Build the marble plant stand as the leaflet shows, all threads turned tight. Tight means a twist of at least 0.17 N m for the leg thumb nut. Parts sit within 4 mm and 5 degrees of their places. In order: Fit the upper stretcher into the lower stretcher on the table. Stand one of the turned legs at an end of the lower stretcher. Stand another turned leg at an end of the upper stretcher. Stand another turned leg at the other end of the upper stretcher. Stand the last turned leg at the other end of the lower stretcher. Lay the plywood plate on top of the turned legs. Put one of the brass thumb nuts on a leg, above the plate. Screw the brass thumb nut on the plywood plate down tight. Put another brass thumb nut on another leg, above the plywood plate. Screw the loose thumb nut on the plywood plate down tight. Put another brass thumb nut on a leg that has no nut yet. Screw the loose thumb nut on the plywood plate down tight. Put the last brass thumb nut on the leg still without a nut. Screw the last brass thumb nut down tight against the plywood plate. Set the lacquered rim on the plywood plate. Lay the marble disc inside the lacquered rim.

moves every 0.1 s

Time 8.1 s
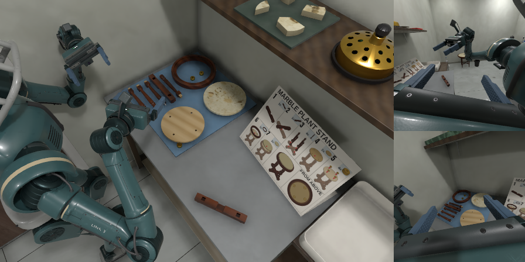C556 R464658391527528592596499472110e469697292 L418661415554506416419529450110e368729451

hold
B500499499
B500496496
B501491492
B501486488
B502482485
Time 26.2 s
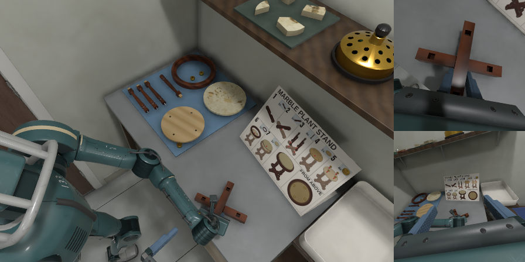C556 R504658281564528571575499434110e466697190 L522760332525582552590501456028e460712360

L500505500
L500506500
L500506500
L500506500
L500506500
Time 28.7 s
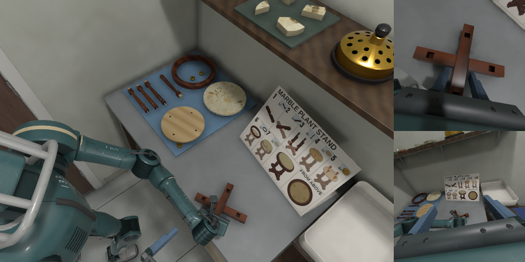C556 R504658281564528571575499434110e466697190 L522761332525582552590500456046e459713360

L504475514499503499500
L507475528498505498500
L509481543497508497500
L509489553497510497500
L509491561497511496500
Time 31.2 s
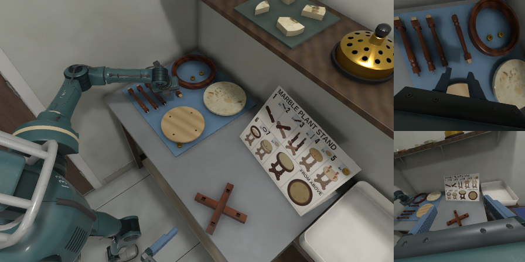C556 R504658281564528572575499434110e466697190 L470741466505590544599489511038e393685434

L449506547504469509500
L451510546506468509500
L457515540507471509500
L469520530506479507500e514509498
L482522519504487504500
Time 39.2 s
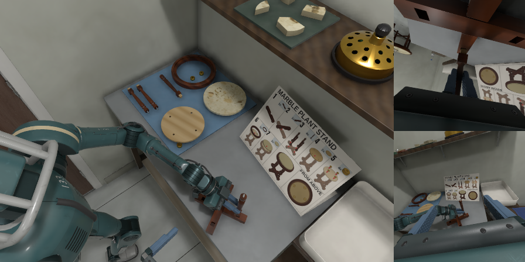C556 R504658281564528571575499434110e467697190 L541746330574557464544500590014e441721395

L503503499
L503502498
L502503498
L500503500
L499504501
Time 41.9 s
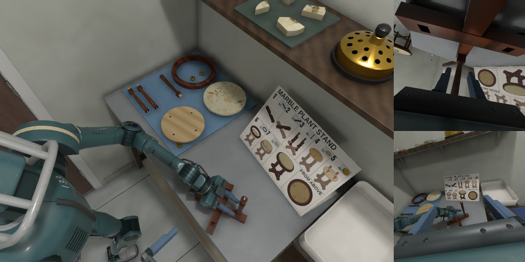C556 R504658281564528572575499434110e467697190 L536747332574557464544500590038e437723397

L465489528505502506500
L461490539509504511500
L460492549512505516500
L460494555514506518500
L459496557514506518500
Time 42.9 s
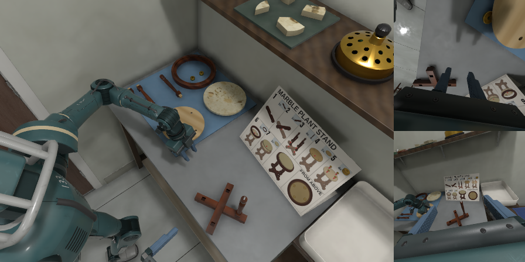C556 R504658281564528572575499434110e466697190 L494742386529595489561491579038e414697428

L460497567513504515500e471474515
L460498568512504515500
L461498566511504514500
L463499562511504513500
L463499561511503512500
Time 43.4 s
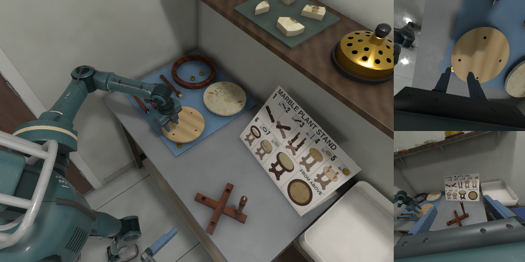C556 R504658281564528572575499434110e466697190 L474741420505600508569491572038e399686434

L463500561510503512500
L464501561510503512500
L465501561510503511500
L465502561510503511500
L465503561510503512500
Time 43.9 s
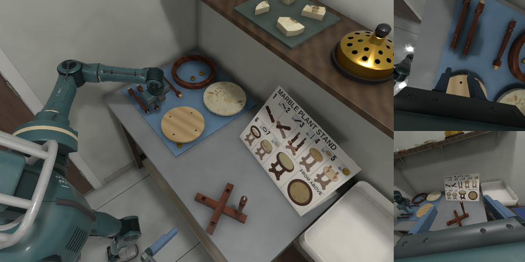C556 R504658281564528572575499434110e466697190 L455741452485596525575494566038e389680435

L465505560511503512500
L467507557511503512500
L468510555512503513500
L472516547511503513500
L480521534509502510500
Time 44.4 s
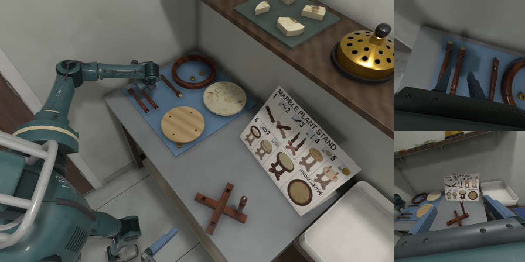C556 R504658281564528571575499434110e466697190 L438747479466584542579500562038e387680435

L489521519505501505500
L496517508503501502500
L499511502
hold
hold
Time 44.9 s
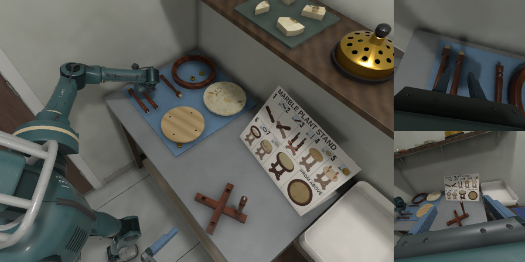C556 R504658281564528571575499434110e466697190 L436753483464581546579500561038e389683434

hold
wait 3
L498503502
L496508504499500499500
L494514506
L494518507
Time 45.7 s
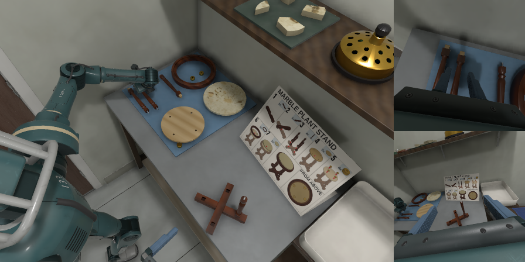C556 R504658281564528571575499434110e466697190 L435756484465582545579500561038e389684434

L496520505500501500500
L497519504
L498514502
L499509500
hold
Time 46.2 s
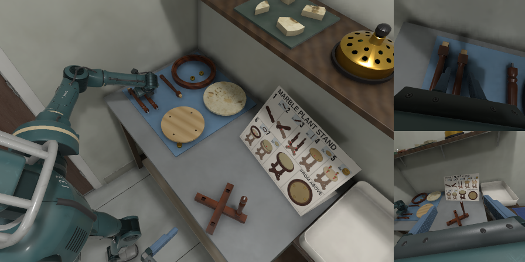C556 R504658281564528571575499434110e466697190 L433764486465582545580500560038e390687434

L500501500
L500500500500500500462
hold
hold
hold
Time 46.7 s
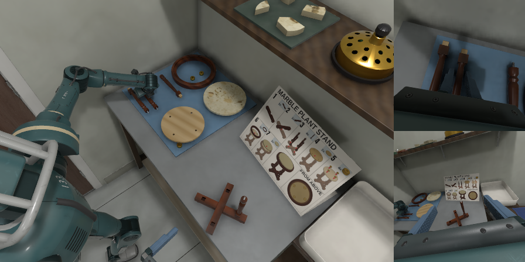C556 R504658281564528571575499434110e466697190 L433765486465582545580500560021e390687434

hold
hold
hold
hold
L500493500
L502485499500500498500
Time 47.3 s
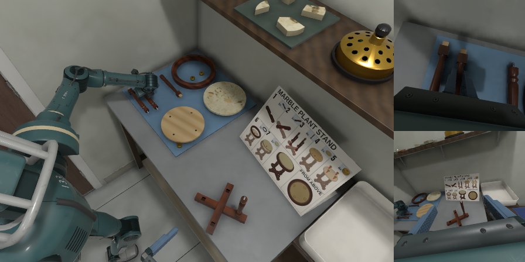C556 R504658281564528571575499434110e466697190 L433764486465582546580500560014e390686434

L508474492501500492500
L516467481503500485500
L526467467503500477500
L535472455501499472500
L541478447498499470500
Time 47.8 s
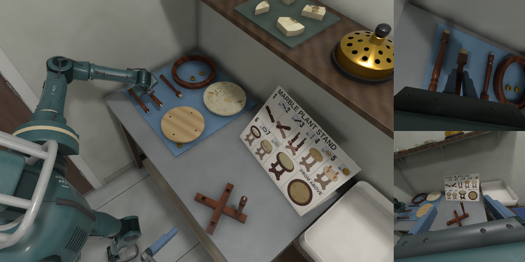C556 R504658281564528571575499434110e466697190 L444749473491587549575474560014e379675434

L543482443495499470500
L543486441492499471500
L544487440489499473500
L544489440487500475500
L544490439485500476500
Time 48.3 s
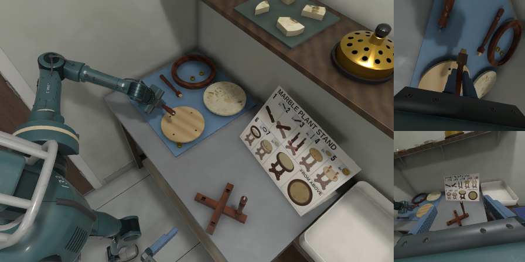C556 R504658281564528571575499434110e466697190 L466741443534586537554450568014e376671433

L543492438482501478500
L543492438481501481500
L541493439481502484500
L540494441481502486500e526520502
L539496442481502488500e531520500
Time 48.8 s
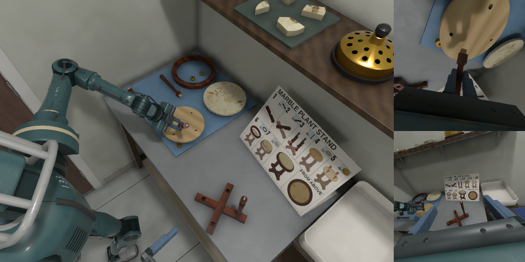C556 R504658281564528571575499434110e466697190 L486738414560579512540458581014e385680435

L541496440481503489500
L540498441481503492500
L540499441482503493500
L539500442483504494500
L540501442484504495500
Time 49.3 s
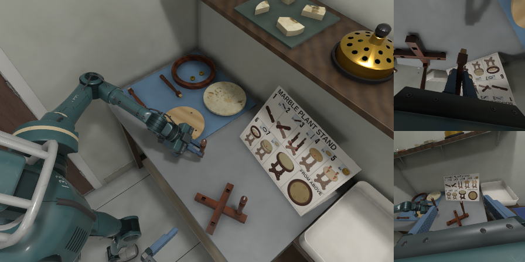C556 R504658281564528571575499434110e466697190 L509736380573566481539482590014e406694431

L540503445486504497500
L539506448488503498500
L535510458490502498500e536519476
L529513469493502499500e529514479
L521513483
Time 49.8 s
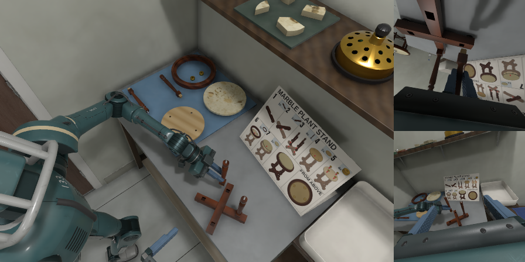C556 R504658281564528571575499434110e467697190 L529740356574558465543500590014e427707419

L512510493
L505505499
L501502500
hold
hold
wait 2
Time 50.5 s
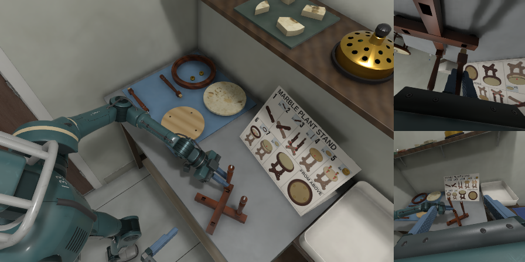C556 R504658281564528571575499434110e467697190 L532743354574558464544500590014e429708416

hold
L500501500
L501503500
L501504500500500499500
L500505499
L500505499
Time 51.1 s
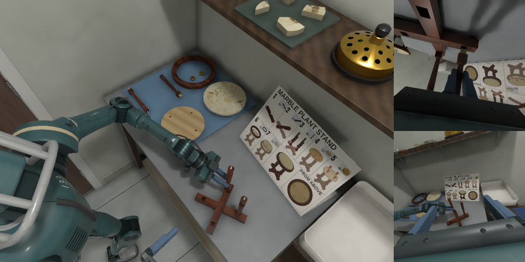C556 R504658281564528571575499434110e467697190 L532745354574557464544500590014e429709416

L501504499
L501504500
L502503499
L503503498
L504502498
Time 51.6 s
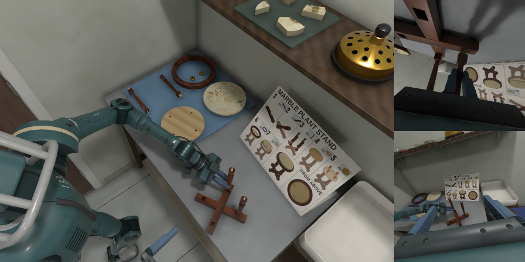C556 R504658281564528571575499434110e467697190 L533747353574557464544500590014e430710415

L503502499
L500503500
L500505501
L500507501
L500505500
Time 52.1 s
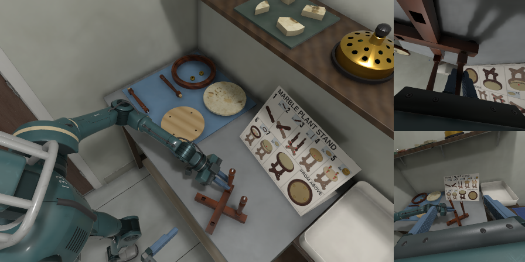C556 R504658281564528571575499434110e467697190 L533749353574557464544500590014e430711414

L499505500
L500505500
L500506500
L500506500
L500500500
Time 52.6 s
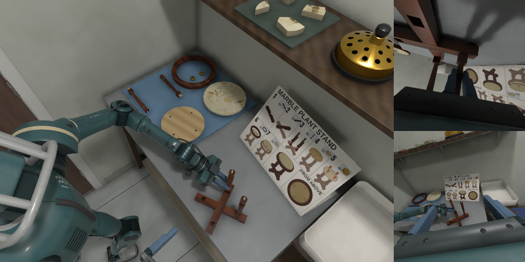C556 R504658281564528571575499434110e467697190 L533750353575556464544499590014e430712414

hold
hold
hold
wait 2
L500500500500500500524
hold
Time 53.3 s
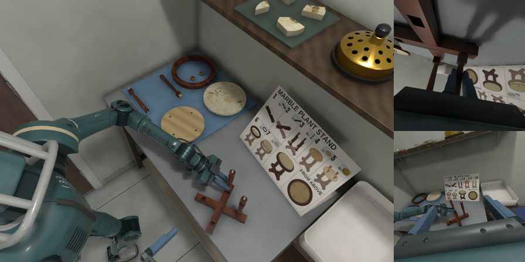C556 R504658281564528571575499434110e467697190 L533750353574557464544500590017e430712414

hold
hold
hold
hold
hold
L499500501
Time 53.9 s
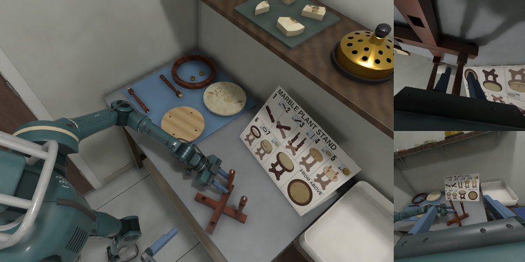C556 R504658281564528571575499434110e467697190 L533750353574557464544500590038e430712414

L497499502
L489495505
L480492510
L471490519502500501500
L466491527505499502500
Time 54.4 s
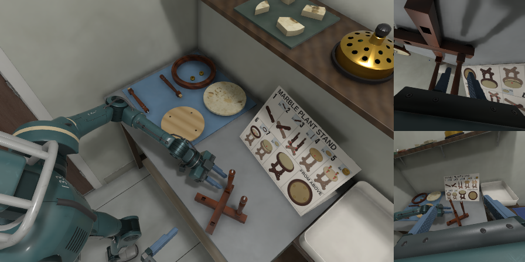C556 R504658281564528572575499434110e467697190 L525747358574557465544499590038e423709419

L462493538510498504500
L459495548515498506500
L456497556518498507500
L455498557519499509500
L457498555519499510500
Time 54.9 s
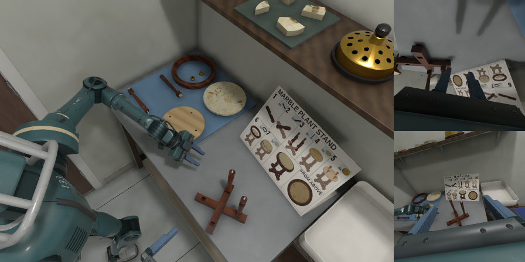C556 R504658281564528572575499434110e467697190 L504745382568571484542480589038e404695431

L458498555519499511500
L457499556519500513500
L456499558520501515500
L455498559520501518500
L453498559519501520500
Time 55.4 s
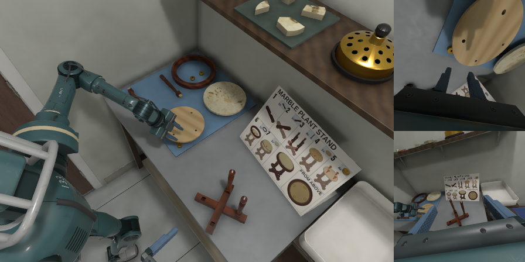C556 R504658281564528572575499434110e467697190 L481743411548587511550462578038e386680435

L455499557517502520500
L456499556516503521500
L455499556515503523500
L453499556514502524500
L454500555512502525500
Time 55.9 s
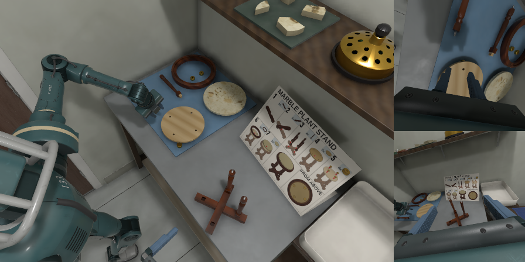C556 R504658281564528572575499434110e467697190 L457743441514593535568465564038e377673434

L456501553509501525500
L458502550507501524500
L459503547505501522500
L461506545503500520500
L464510542502499517500
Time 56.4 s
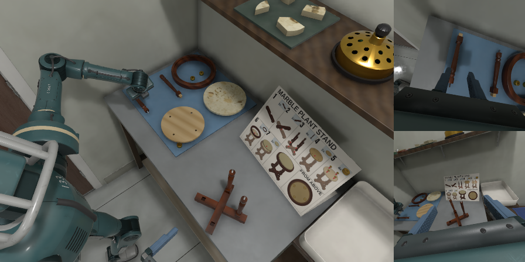C556 R504658281564528572575499434110e467697190 L435744466477586545579490560038e376672433

L472517533501499513500
L481520522501499508500
L490519512
L496515505
L499508501
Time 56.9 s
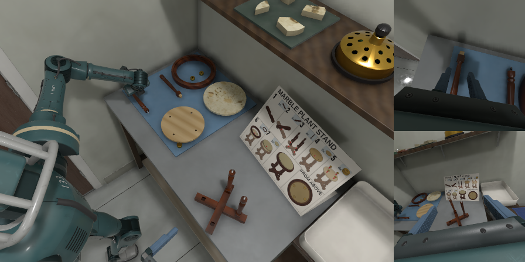C556 R504658281564528571575499434110e467697190 L425753477465582545579500561038e379675434

hold
hold
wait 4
L499504502500500501500
L497508505
L495515507
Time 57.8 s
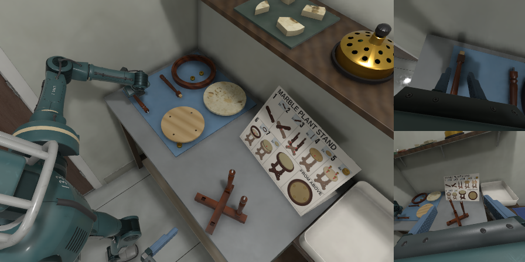C556 R504658281564528571575499434110e467697190 L425755478465582545579500561038e379676434

L494520508500501500500
L495522507
L497520504
L499515501
L500508500
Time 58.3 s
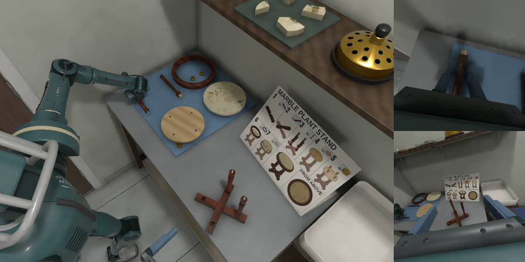C556 R504658281564528571575499434110e467697190 L423765480465582545580500560038e382679434

L500503500
hold
hold
L500500500500500500462
hold
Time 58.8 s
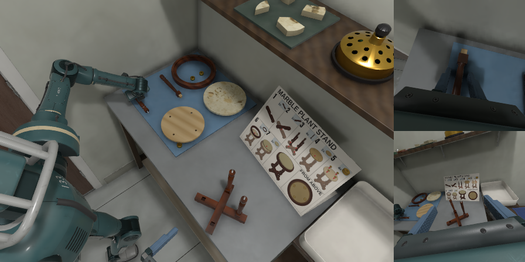C556 R504658281564528571575499434110e467697190 L423765480465582546580500560035e382680434

hold
hold
hold
hold
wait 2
L500493500
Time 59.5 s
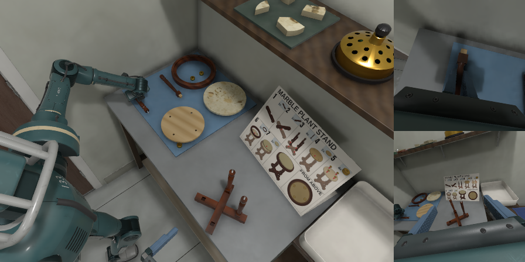C556 R504658281564528571575499434110e467697190 L423765480465582546580500560015e382680434

L501485498
L505475490496499496500
L512469478491497492500
L520469463487495489500
L526475450484494487500
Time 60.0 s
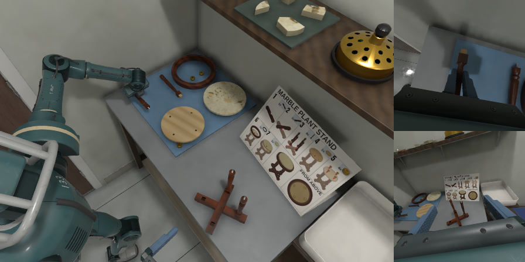C556 R504658281564528571575499434110e467697190 L426755474470588538578499563015e377673434

L530480443485493487500
L532483441486494488500
L532486440488495490500
L532488440490496492500
L532489439492496493500
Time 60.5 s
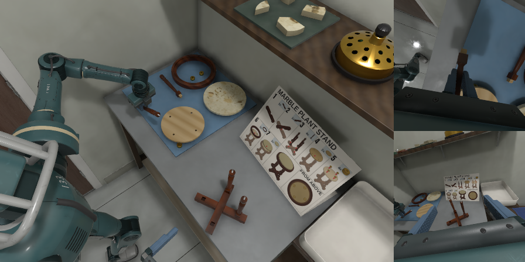C556 R504658281564528571575499434110e467697190 L443744442488598513570499571015e377672434

L533490438493496493500
L533492439493497494500
L533494439493498494500e530517503
L532494440494497494500e533515501
L532494442495497493500
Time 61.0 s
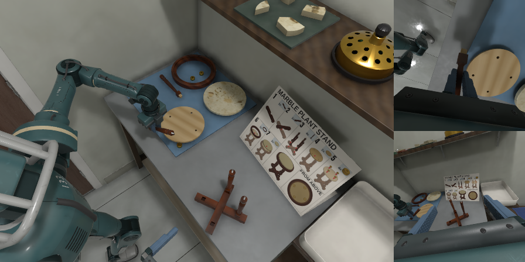C556 R504658281564528571575499434110e467697190 L460740410499600502566499575015e390680435

L530497443494497493500
L530497445493497491500
L531498444493497490500
L533498441492497488500
L535499439491496487500
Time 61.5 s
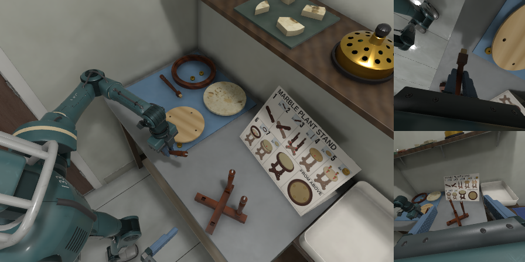C556 R504658281564528571575499434110e467697190 L477739381516598491561497579015e409690432

L535499440490495485500
L535500440489495483500e530520483
L535500439488495482500
L535501440487495481500
L535501441487494479500
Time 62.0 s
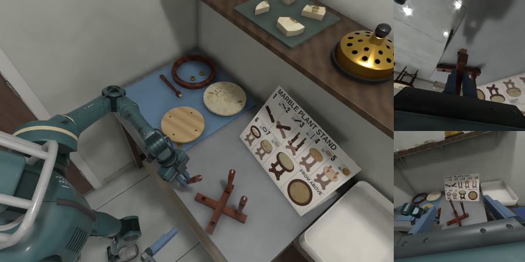C556 R504658281564528571575499434110e467697190 L496738349545586475553496585014e425703422

L535502443486494478500
L534503446486495479500
L531508455488496482500
L526511468492497487500
L519512481496498493500
